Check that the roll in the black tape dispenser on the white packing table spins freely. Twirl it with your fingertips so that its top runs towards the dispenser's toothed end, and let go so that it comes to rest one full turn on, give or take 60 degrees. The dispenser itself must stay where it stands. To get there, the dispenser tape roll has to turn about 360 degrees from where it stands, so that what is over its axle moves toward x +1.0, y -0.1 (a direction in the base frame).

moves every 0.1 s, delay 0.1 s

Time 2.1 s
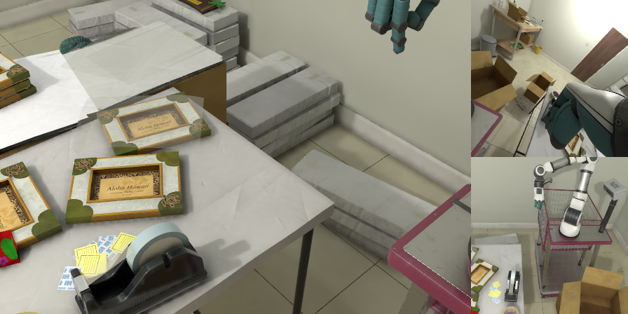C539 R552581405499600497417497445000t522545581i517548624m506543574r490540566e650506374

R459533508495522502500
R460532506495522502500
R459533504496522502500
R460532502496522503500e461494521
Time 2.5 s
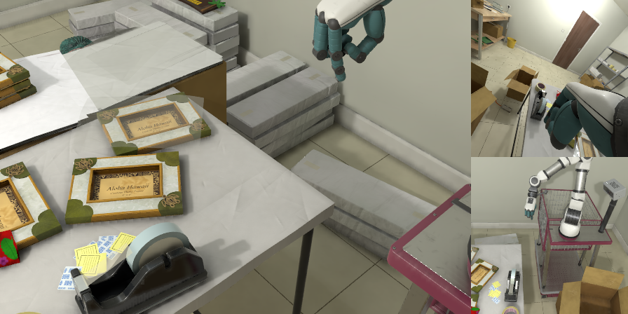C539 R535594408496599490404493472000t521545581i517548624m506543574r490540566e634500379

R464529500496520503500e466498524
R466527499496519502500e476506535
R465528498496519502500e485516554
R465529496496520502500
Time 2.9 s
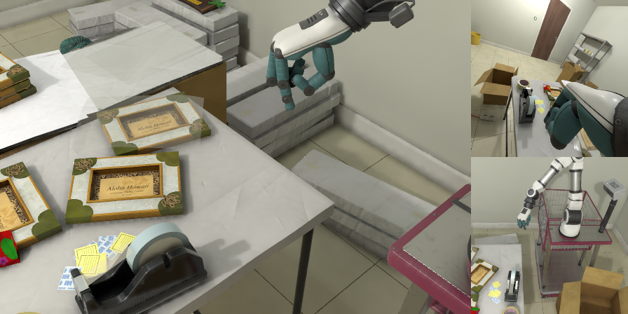C539 R519607409490598486401490501000t521545581i517548624m506543574r490540566e619499390

R465531493496520502500
R464533491495521502500e482564602
R463535489495522502500e464571592
R462536487495522502500e445568573
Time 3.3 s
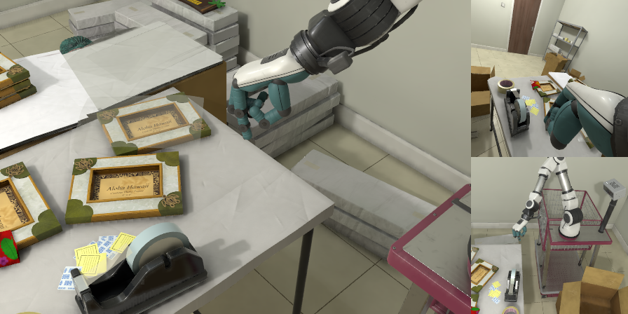C539 R504620407483597483405489530000t521545581i517548624m506543574r490540566e615516423

R463537487495522502500e434563553
R466537486495522502500e430557536
R473533487496519502500
R483525491497514502500
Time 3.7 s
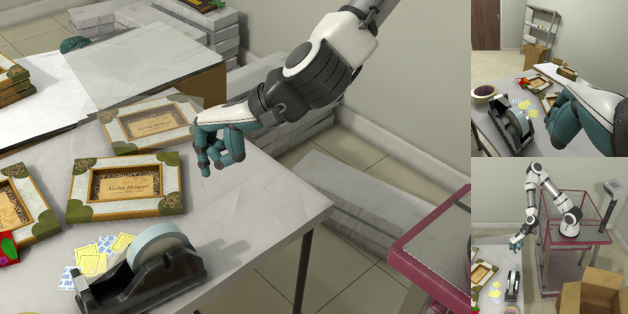C539 R488636402476595482419491559000t521545581i517548624m506543574r490540566e590541447

R492514495499508501500
hold
hold
hold
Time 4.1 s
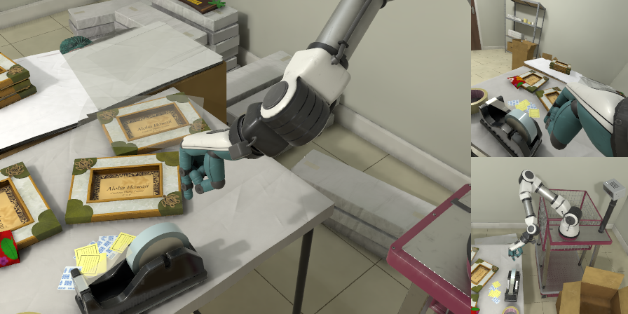C539 R483643399473595483428491569000t521545581i517548624m506543574r490540566e578550450

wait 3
R502497501
hold
R502497500
hold
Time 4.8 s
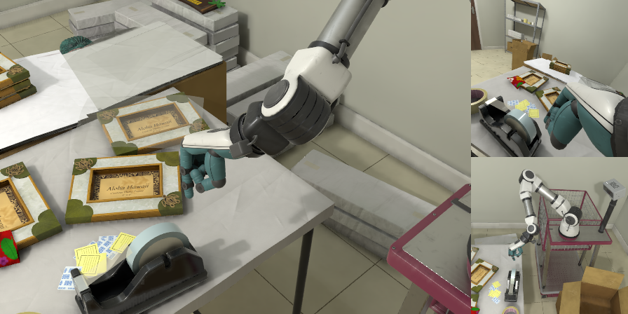C539 R483643399473595483428491569000t521545581i517548624m506543574r490540566e578550450

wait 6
R500527499e488530511
R498552497500499500500e477554518
R494548494e473549512
R491522491e475516498
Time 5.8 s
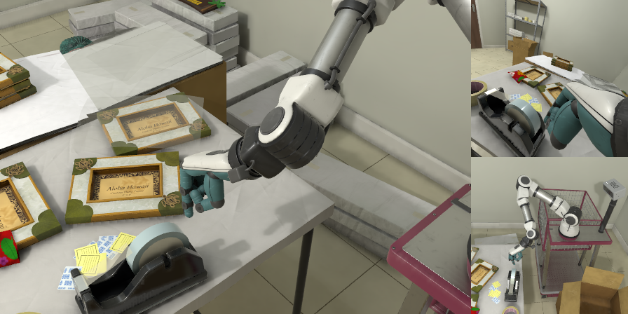C539 R482657399473595482427492568000t521545581i517548624m506543574r490540566e573560454

R488498490e477486486
R485484489e482475483
R480481485i499504502
R475487482
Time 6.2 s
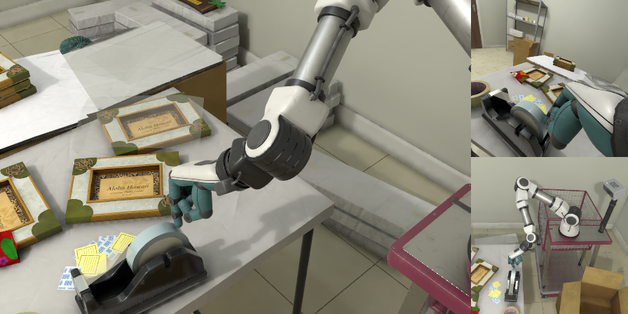C539 R477655395473595483427491568000t521545581i518546624m506543574r490540566e565559450

R466497475i499504502
R461503473i500502501
R479497484
R504484502i500502500e510491501
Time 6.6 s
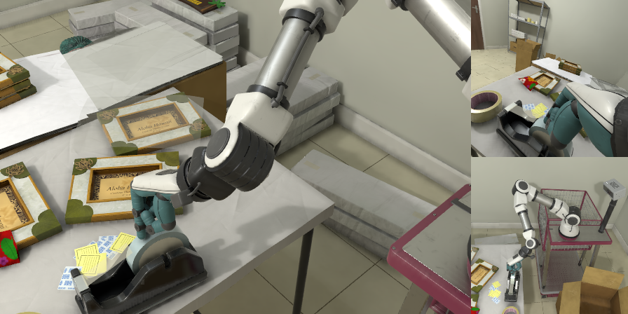C539 R463654386473595483427492568000t521544581i517548625m506543574r490540566e552558443

R529482518i499500500
R543496527
R544515527i500501500
R537527523e531524524
